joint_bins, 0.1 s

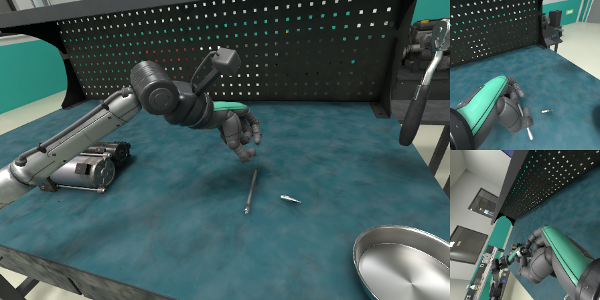R joints 76 26 -10 81 101 -80 61, 620 -112 1095, -35 94 4, 91 34 -25, 8, tips 16 29 108, 18 60 109, 6 45 63, -10 43 56, -22 42 51. L joints 88 54 -54 109 71 -66 57, 611 115 917, 3 -48 -88, -100 4 -6, 12, tips 17 -28 107, 17 -67 108, 6 -43 74, -10 -40 66, -21 -39 59. Torso joints 108. Head 19 13. Camera 235 30 1156, 80 32 -51, 31 -95 -10

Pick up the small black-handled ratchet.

131 124 124 128 124 132 131 0 128 128 128 128 128 128 128 128 128 128 128 128 128 128 128 122 134 134 128 138 139 129 32 128 128 128 128 128 128 128 128 128 128 128 128 128 128 128 128 128 128
